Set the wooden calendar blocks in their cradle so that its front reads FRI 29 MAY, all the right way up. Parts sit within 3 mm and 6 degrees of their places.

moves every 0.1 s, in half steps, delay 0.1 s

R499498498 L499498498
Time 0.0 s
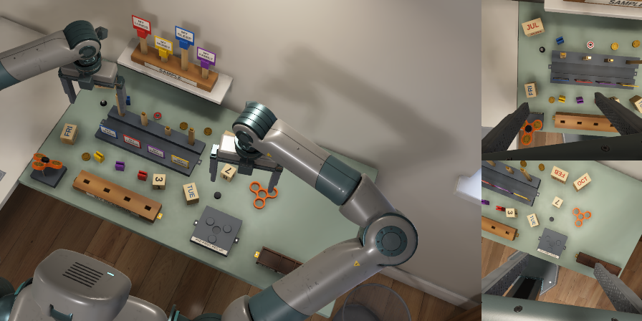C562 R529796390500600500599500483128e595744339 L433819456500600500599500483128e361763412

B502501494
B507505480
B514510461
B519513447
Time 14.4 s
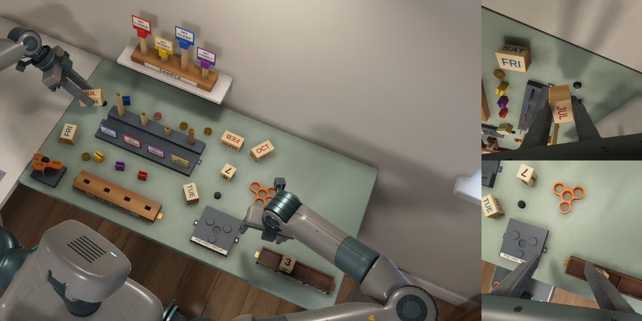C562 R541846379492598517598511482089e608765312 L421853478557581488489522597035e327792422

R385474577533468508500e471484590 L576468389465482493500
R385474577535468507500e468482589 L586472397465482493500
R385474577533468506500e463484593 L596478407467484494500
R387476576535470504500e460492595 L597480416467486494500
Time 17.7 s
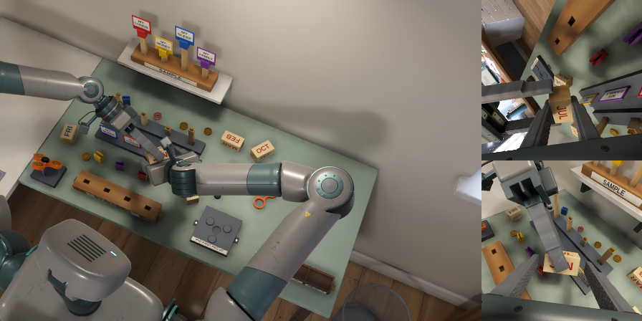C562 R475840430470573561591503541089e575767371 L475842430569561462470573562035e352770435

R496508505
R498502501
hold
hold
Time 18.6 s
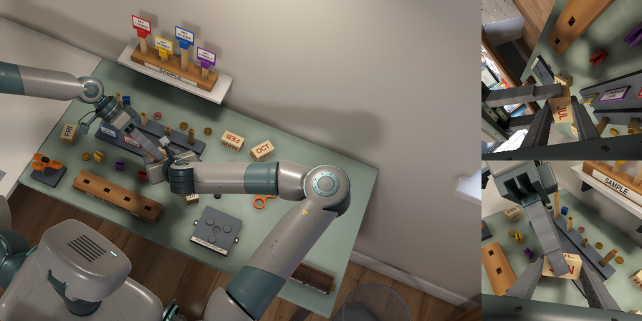C562 R474842431470573561591503541065e574769373 L475842430569561462470573562035e352770435

R502498499500500500490
R502498499500500500490
hold
R500498497
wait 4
L500498497500500500540
L500498497500500500540
L500498497500500500539
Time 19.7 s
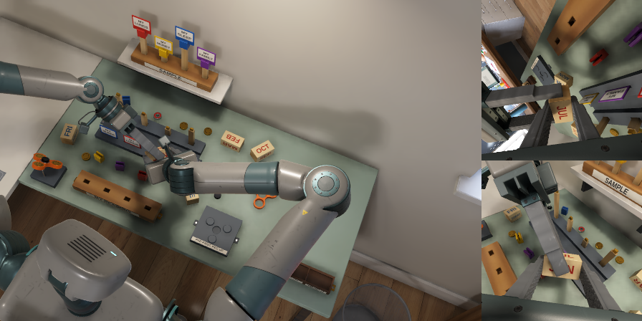C562 R474842431470574561591504541065e574769373 L475842430569561462470573561037e352770435

hold
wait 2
L497496500
L492490503
R510498490 L478476511
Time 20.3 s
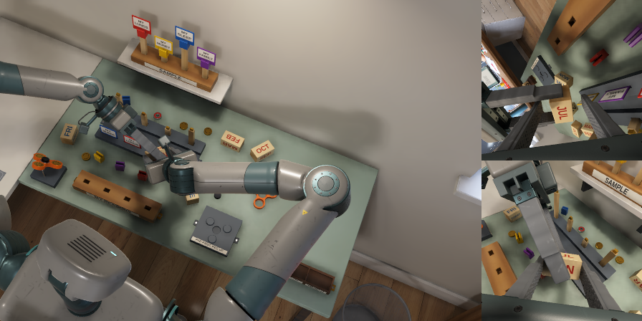C562 R474842431470574561591504541065e574769373 L475842430569561462470573561076e352770435

R528500477496502501500 L461462521
R555502461491506501500 L438456530505502504500
R581504442487510502500 L417460539513506508500
R601506428482512503500e578488413 L403478542524514513500e453476465
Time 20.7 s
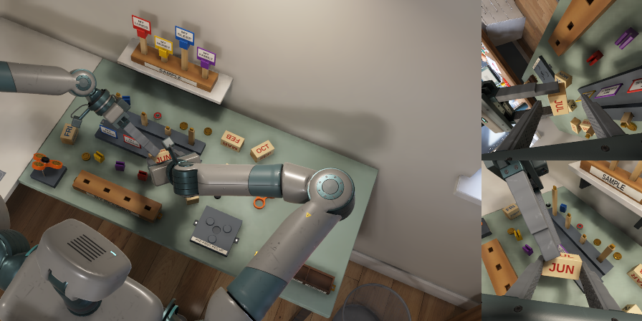C562 R477842429471575560592505540065e577769370 L469837433569561462470573562076e346769432

R611506421480514502500e581484400 L394500544534520517500e461472466
R612506420477516502500e575480395 L390516542541526523500
R614508419477518502500e571486390 L390526542544532527500
R612508420474520501500e566488389 L391530541545534529500
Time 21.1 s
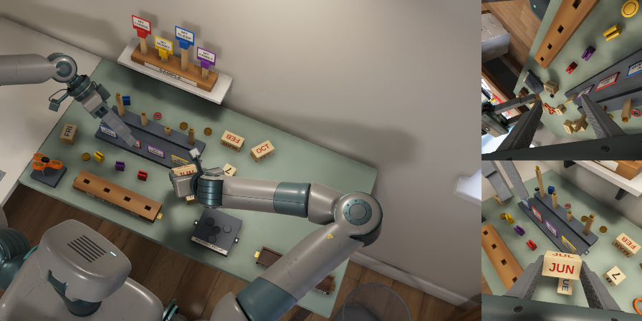C562 R497844415474581553595511530065e593766349 L450836441559575468471556578076e337764424

R614508419474520501500e560490384 L394532541545538532500
R612508420473520500500e552494384 L396534540543540533500e484500492
R612506420473522500500e546498386 L396534540542542534500e487510495
R614506422473524500500e540504388 L396538540538542537500e484526499
